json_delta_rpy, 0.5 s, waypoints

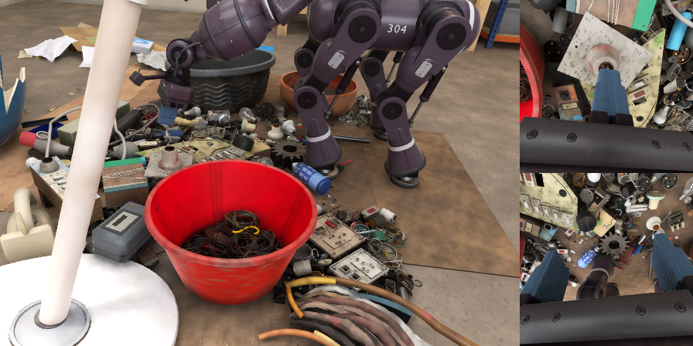R 510 81 420, 0 0 -100, 0 -100 0, 94. L 588 408 272, 27 14 -95, 47 -88 0, 0. Camera 308 1336 719, 3 -85 -53, -100 -7 6

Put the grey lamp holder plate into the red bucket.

{"right": {"position": {"x": 0.2, "y": -0.2, "z": -0.1}}, "left": {"position": {"x": -20.6, "y": -19.0, "z": -15.6}, "rotation": {"roll": -0.8, "pitch": 1.4, "yaw": 0.0}, "grip": 0.66}}
